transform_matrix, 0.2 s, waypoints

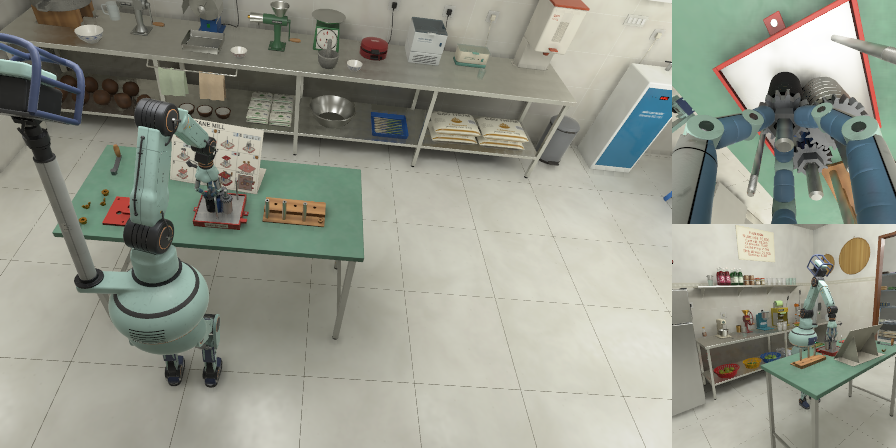R 382 -107 136, -1 1 -100, 52 -85 -1, 20, tips 0 -18 146, 16 9 146, -16 9 145. Base. Camera -977 -458 1437, 68 -11 -73, -3 -99 11
matrix: 0.854 0.520 -0.007 0.382 0.520 -0.854 0.012 -0.107 0.001 -0.014 -1.000 0.136; gripper: 0.020; thumb: 0.000 -0.018 0.146; index: 0.016 0.009 0.146; middle: -0.016 0.009 0.145
base: 0.000 0.000 0.000

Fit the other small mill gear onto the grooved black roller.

matrix: 0.854 0.520 -0.007 0.381 0.520 -0.854 0.012 -0.106 0.001 -0.014 -1.000 0.132; gripper: 0.005; thumb: 0.000 -0.003 0.139; index: -0.003 -0.002 0.135; middle: 0.002 -0.001 0.135
